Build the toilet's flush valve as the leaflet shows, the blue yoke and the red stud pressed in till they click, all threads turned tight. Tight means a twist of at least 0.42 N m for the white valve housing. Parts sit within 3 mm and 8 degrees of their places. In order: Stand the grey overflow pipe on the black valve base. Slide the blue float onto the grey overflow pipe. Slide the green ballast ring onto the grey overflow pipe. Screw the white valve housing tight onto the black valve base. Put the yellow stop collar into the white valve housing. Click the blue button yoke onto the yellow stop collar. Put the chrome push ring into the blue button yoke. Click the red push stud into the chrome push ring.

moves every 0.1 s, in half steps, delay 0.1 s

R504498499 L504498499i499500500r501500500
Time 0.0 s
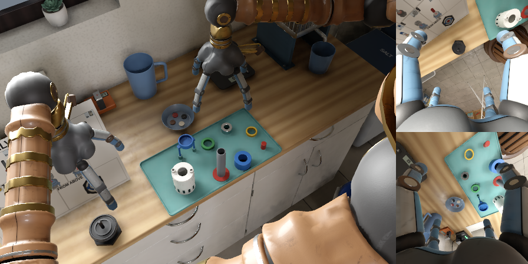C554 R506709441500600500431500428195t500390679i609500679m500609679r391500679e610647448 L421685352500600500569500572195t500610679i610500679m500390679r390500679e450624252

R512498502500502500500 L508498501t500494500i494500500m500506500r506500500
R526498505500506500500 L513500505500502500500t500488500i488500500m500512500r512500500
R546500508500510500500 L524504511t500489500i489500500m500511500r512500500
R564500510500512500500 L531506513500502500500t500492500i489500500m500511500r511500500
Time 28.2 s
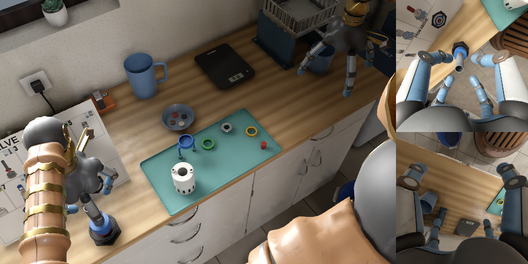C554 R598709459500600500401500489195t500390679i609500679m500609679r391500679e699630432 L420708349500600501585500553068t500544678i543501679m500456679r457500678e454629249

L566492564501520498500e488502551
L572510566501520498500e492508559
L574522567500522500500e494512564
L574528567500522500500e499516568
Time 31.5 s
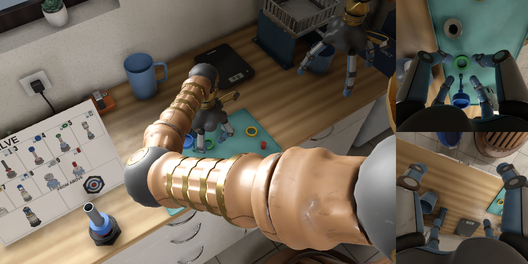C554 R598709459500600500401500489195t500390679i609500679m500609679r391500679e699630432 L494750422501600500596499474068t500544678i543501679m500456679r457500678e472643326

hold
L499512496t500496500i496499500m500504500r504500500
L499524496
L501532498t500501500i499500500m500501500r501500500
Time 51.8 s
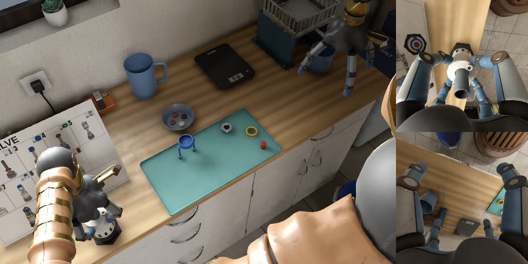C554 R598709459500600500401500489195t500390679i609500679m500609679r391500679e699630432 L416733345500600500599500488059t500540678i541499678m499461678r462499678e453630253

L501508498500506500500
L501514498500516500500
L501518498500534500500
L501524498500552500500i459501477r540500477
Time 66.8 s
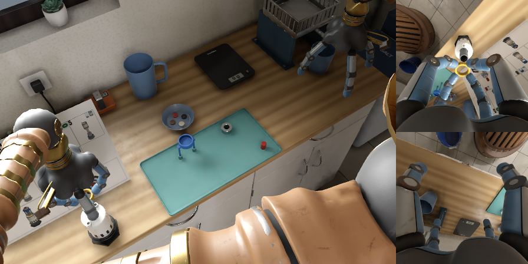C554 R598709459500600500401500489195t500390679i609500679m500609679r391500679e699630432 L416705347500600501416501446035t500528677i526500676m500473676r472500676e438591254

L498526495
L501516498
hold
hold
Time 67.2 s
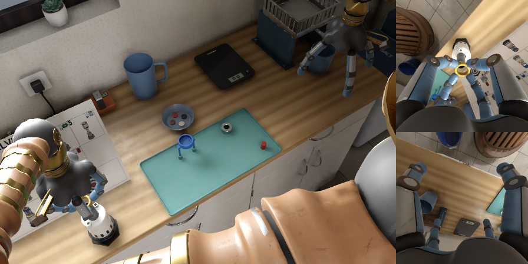C554 R598709459500600500401500489195t500390679i609500679m500609679r391500679e699630432 L415710346500600500415500447035t500528677i526500676m500473676r472500676e438594255

L503498499
hold
Lt500493497i488501495r513499494
hold
hold
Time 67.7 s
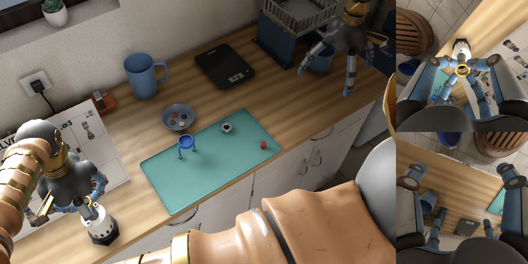C554 R598709459500600500401500489195t500390679i609500679m500609679r391500679e699630432 L415710346500600500415500447035t500528677i526501677m500473676r472500676e438594255

L504500501
hold
L503498499
hold
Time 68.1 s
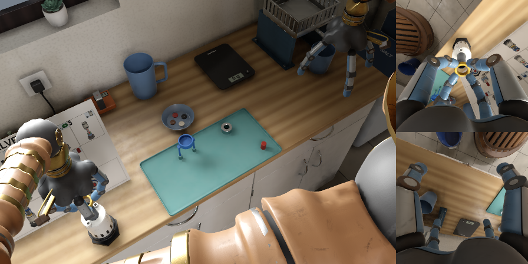C554 R598709459500600500401500489195t500390679i609500679m500609679r391500679e699630432 L415710347500600500415500447035t500528677i526501677m500473676r472500676e438594255

hold
L504506495
L506514494498500499500
L506520496
L503524499
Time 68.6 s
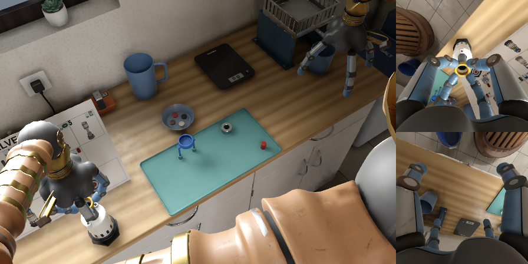C554 R598709459500600500401500489195t500390679i609500679m500609679r391500679e699630432 L416712346500600500415500447035t500528677i526501677m500473676r472500676e439596255

L501538498i487500494r513500494e503524516
L503550499e504528518
L501548498e505530517
L501538498e504524512
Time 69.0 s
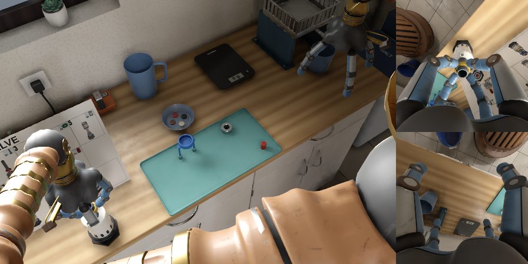C554 R598709459500600500401500489195t500390679i609500679m500609679r391500679e699630432 L416722346500600499415500447035t500528677i526501677m500473676r472500676e440602258

L503524497
L503512499
hold
L503502499
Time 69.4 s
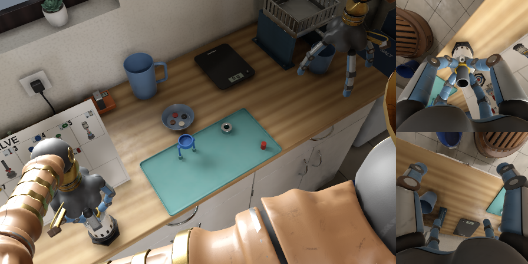C554 R598709459500600500401500489195t500390679i609500679m500609679r391500679e699630432 L416727346500600499415500447035t500528677i526501677m500473676r472500676e440604259

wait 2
Lt500496499i493500497m500506498r507500498
L503500499t500501500i499500500m500501500r501500500
L503498499i501500500m500499500r499500500
L501498498t500502500i502500500m500499500r499500500
Lt500502500i502500500m500498500r498500500
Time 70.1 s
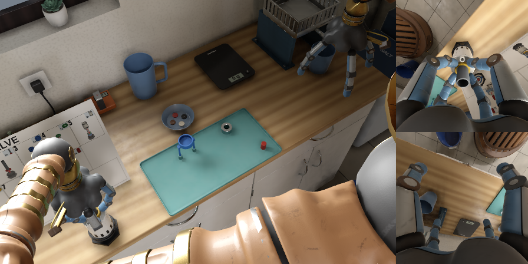C554 R598709459500600500401500489195t500390679i609500679m500609679r391500679e699630432 L416726346500600499415500447038t500530677i528501677m500472677r470500677e440604259

Lt500503500i503500500m500497500r497500500
Lt500511501i512500501m500490501r490500501
L503496499t500512501i514500501m500487501r488500501
L503484499t500510501i512499501m500489501
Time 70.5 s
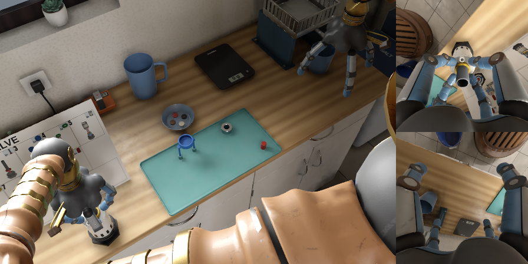C554 R598709459500600500401500489195t500390679i609500679m500609679r391500679e699630432 L416726346500600499415500447057t500540678i538501678m500463678r462500678e440604259

L501468498m500493501r494500501
L504450499
L509436505
L517430517501494498500e490462503
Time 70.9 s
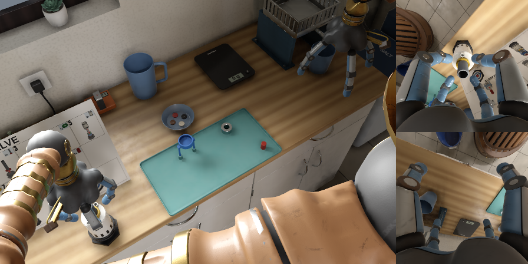C554 R598709459500600500401500489195t500390679i609500679m500609679r391500679e699630432 L416716347500600500415500447068t500544678i544500678m500457678r456500679e439598256

L528434527501488498500e490462511
L543452545500482500500
L555472558500478500500
L567496569501476498500
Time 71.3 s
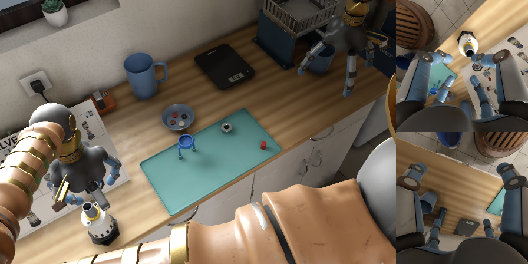C554 R598709459500600500401500489195t500390679i609500679m500609679r391500679e699630432 L425705356500600500423500436068t500544678i544500678m500457678r456500679e437593261

L569512574501476498500e498528571
L571520575500476500500e499530578
L572522573500476500500e504536576
L573524573500476500500e509538576
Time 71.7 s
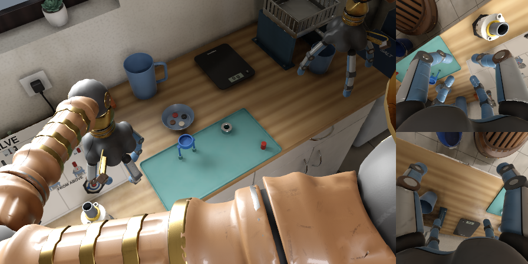C554 R598709459500600500401500489195t500390679i609500679m500609679r391500679e699630432 L439709371500600500435500424068t500544678i544500678m500457678r456500679e437598272

L571522575502476501500e513538581
L571522575502476501500e517538583
L572522573502476501500e520538580
L572522573502476501500e525538579
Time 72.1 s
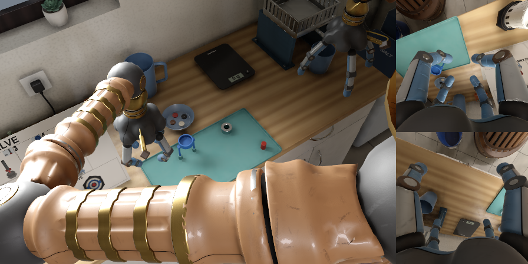C554 R598709459500600500401500489195t500390679i609500679m500609679r391500679e699630432 L456715391500600500453500412068t500544678i544500678m500457678r456500679e440608294

L570522572502476501500e530538581
L568520569503476499500e533534580
L562522563502476501500e534530572
L548526549502480501500e532530558
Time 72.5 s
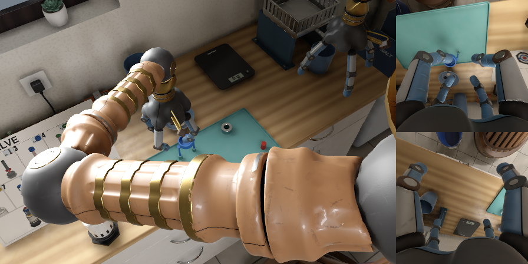C554 R598709459500600500401500489195t500390679i609500679m500609679r391500679e699630432 L471720407500600500471500404068t500544678i544500678m500457678r456500679e447615311

L535532534502486501500
L519536518502492501500
L509536505
L503528499
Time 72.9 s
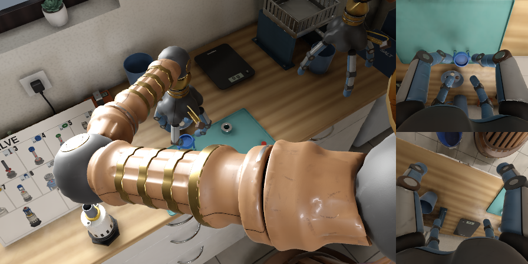C554 R598709459500600500401500489195t500390679i609500679m500609679r391500679e699630432 L476728413500600500478500403068t500544678i544500678m500457678r456500679e452621317

L501516496
L499506496
hold
hold
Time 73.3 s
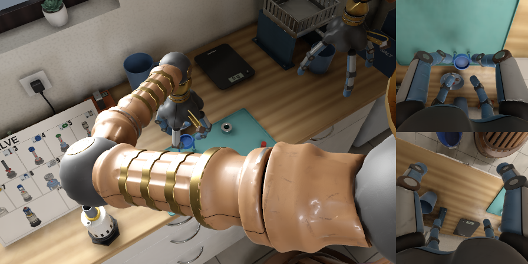C554 R598709459500600500401500489195t500390679i609500679m500609679r391500679e699630432 L476730413500600501477500403068t500544678i544500678m500457678r456500679e453623317

hold
hold
hold
L499498496
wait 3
L499510496t500496500i496500500m500504500r504500500
L499522496
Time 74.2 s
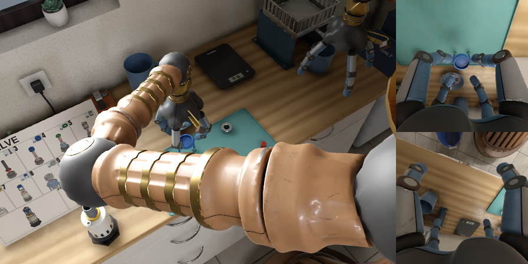C554 R598709459500600500401500489195t500390679i609500679m500609679r391500679e699630432 L476731413500600501477501403066t500543678i543500678m500457679r457500679e453623317

L501530496t500499500i500501500m500499500r500499500e510512512
L501534498500500500500t500497500i495500499m500505499r505500499e512512513
L501530498t500499500i499500500m500501500r501500500
L499522497t500497499i495500498m500505498r505500498
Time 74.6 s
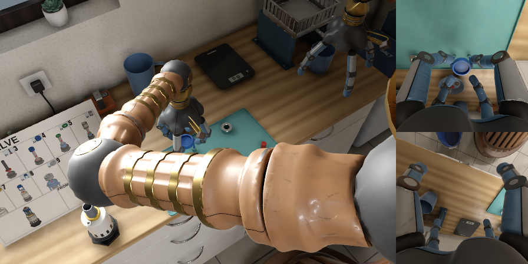C554 R598709459500600500401500489195t500390679i609500679m500609679r391500679e699630432 L476739413500600500477500403059t500540678i539500678m500461678r461500678e455626319

L501512496501500498500t500501500i501500500m500499500r499500500
L499506496t500501501i501500501m500499501r499500501
L499502497t500501501
hold
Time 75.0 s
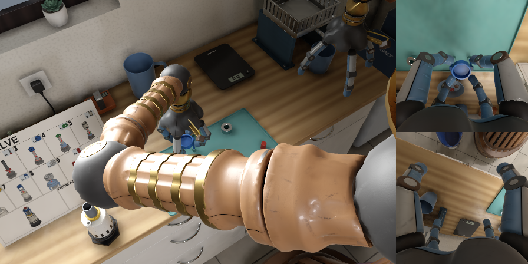C554 R598709459500600500401500489195t500390679i609500679m500609679r391500679e699630432 L476741412501600500477500403060t500540679i540500679m500460679r460500679e456627319

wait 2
Lt500495500i495500500m500505500r505500500
hold
Lt500495500i495500500m500505500r505500500
Lt500495500i495500500m500505500r505500500
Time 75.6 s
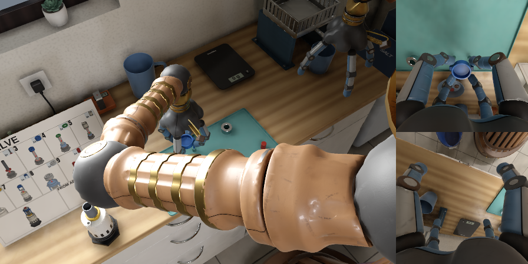C554 R598709459500600500401500489195t500390679i609500679m500609679r391500679e699630432 L476741413501600500477500403051t500535679i535500679m500465679r465500679e456627319

Lt500495500i495500500m500505500r505500500
Lt500495500i495500500m500501500r505500500
Lt500499499i498500499m500503499r502500499
Lt500492496i487500494m500514494r512500494
Lt500485492i477500488m500525488r523500488
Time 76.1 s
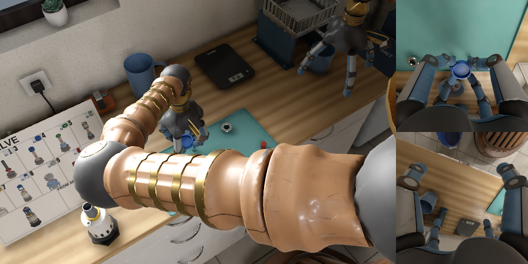C554 R598709459500600500401500489195t500390679i609500679m500609679r391500679e699630432 L476741413501600500477500403046t500532679i533500680m500466679r468500679e456627319

Lt500480490i470500484m500530484r529500484
L501492496
L501480496m501529484r527499485
L499466496
L496452494
